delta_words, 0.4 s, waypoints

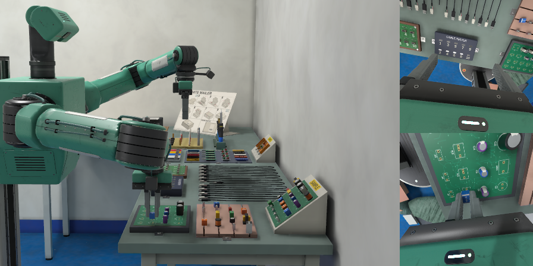R -133 452 1455, -1 100 -1, 100 1 0, 14. L -51 211 1866, 0 100 0, 2 0 -100, 110. Camera 503, 0 15 99, 100 -1 0

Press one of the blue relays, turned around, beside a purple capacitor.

R right 1 down 5 tipaway 0 close 14 L right 0 tipaway 0
